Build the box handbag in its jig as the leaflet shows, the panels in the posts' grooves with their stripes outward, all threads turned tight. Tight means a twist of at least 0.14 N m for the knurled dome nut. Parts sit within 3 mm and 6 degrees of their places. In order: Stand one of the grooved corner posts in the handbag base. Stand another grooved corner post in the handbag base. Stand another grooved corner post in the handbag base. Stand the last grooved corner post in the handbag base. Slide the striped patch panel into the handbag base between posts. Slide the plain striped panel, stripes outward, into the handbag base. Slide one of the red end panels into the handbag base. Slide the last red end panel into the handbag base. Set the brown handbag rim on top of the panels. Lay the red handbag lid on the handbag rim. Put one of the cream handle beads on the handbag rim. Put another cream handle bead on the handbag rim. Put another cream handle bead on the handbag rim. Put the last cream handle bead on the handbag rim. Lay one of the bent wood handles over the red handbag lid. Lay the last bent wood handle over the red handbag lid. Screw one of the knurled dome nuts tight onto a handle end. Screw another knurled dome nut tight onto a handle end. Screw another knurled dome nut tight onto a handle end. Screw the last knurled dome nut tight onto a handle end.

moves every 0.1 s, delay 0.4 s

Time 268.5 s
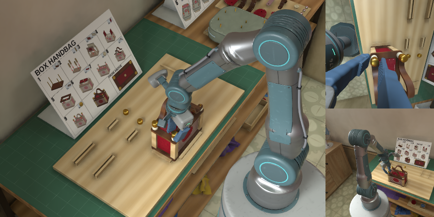C550 R510813484488599512431483571026e571678444

R501499493499443500500
R503500493499442500500
R504499493499441500500
R505499494500441500500
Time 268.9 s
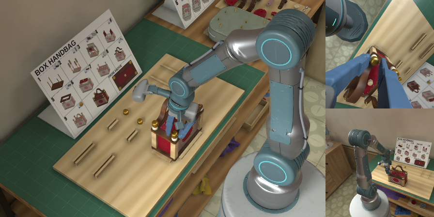C550 R508812482484599502402484508026e571678444

R507499495500441500500
R507499497500441500500
R508499497499441499500
R508499499500441499500
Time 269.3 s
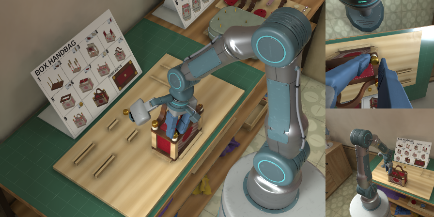C550 R509812479488599490427484434026e569679447

R508499500500441499500
R507499502500442500500
R507501504500442499500
R506503505500442499500
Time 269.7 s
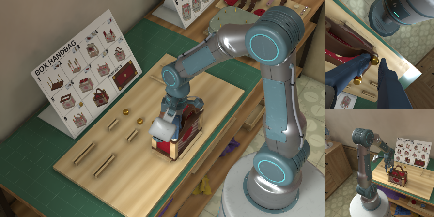C550 R512812478499599485499485401026e565680449

R505502505500441499500
R504501506500441500500
R503499506501441500500
R501499507501442500500
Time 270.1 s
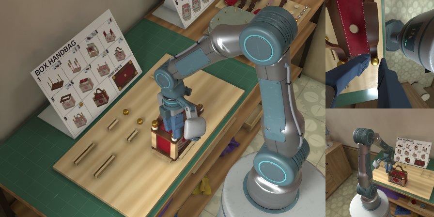C550 R514812479511599489571485432026e562680450

R499499506501442500500
R498501506500442500500
R497502504500450500500
R497503502501464500500
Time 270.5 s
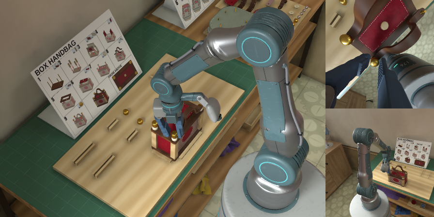C550 R515813482515599502599484506026e562680448

R498502501501480500474
R500500500501492500500
R501500499500498501500
R501499499
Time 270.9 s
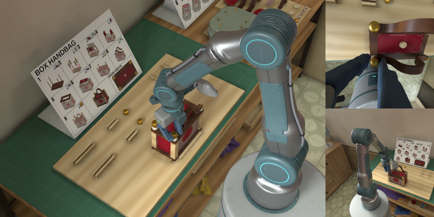C550 R514814484511599512568484571026e563680446

R502499498500513500500
R504499497500536500500
R504499495500555500500
R503499494500562500500
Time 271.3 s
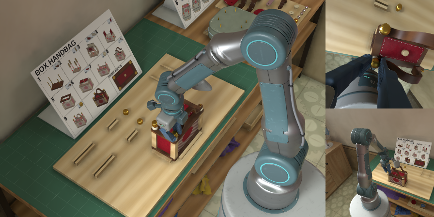C550 R514814484509599514559484579020e564679446

R502499493499562500500
R501499493500562501500
R499499494500562501500
R498499494500562501500
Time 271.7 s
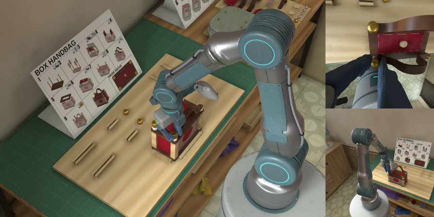C550 R515814483515599508591484538020e561680448

R497499495500562501500
R495499496500562501500
R495499497500561501500
R494499499500561501500
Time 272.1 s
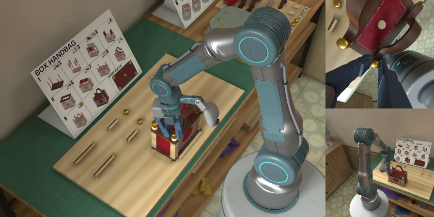C550 R515815480515599494588484456020e560681451

R494499500500562501500
R494499502500562501500
R494499503501562501500
R495499504501562501500
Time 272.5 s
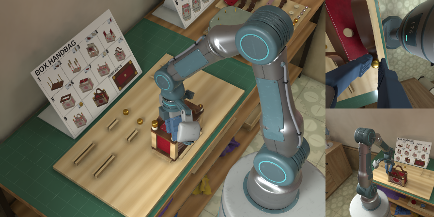C550 R513815479504599485524484404020e563681451

R496499506501562500500
R497499507501561500500
R499499507501559501500
R500499507501556501500
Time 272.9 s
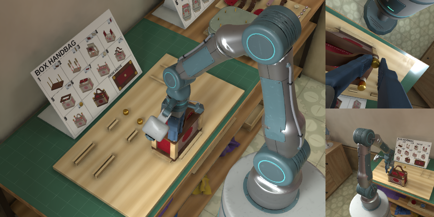C550 R510815479491599487442484420020e566679449

R501499506501553501500
R502499505500550500500
R503499505500549500500
R504499504500550500500
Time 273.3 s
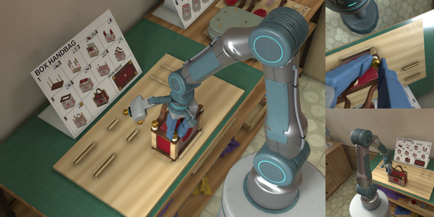C550 R509815481484599498402484490020e569678446

R504499504501550500500
R505499503501550500500
R506499502500552500500
R506499501500553501500
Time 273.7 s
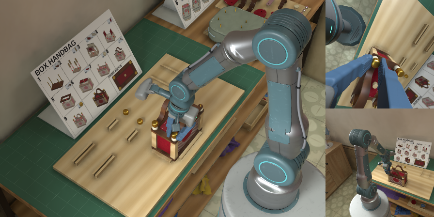C550 R509815483486599509419484556020e569678445

R504499501500537500500
R502499500500516500500
R501499500500503500500
hold
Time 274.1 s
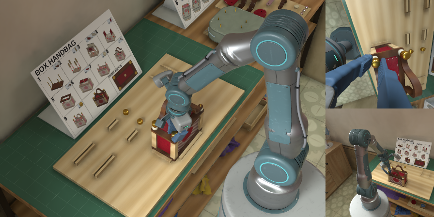C550 R511815484495599516475483595020e567678444

hold
R501499500500500500510
R501499500500500500505
hold
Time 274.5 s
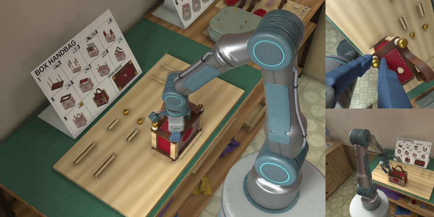C550 R512815485499599517498483599020e567679445

hold
hold
hold
R500498499500497500500
